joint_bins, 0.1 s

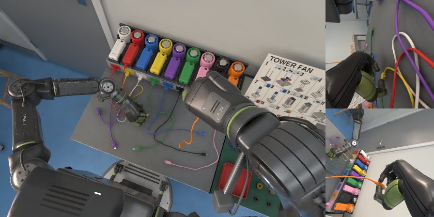R joints 146 45 -76 87 123 -93 -26, 345 -170 545, 52 -10 -85, 21 98 1, 1, tips 17 35 107, 19 58 108, 7 45 63, -10 43 56, -22 42 51. L joints 77 46 -97 104 131 -47 -134, 404 37 12, 37 -60 -71, 86 50 2, 11, tips 18 -28 106, 18 -65 108, 7 -43 74, -10 -40 66, -21 -39 59. Torso joints 332. Base. Camera 167 -133 951, 30 10 -95, 35 -94 1

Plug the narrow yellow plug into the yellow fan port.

128 128 128 128 128 128 128 1 128 128 128 128 128 128 128 128 128 128 128 128 128 128 128 126 127 128 126 127 129 126 29 128 128 128 128 128 128 128 128 128 128 128 128 128 128 128 128 128 128 128
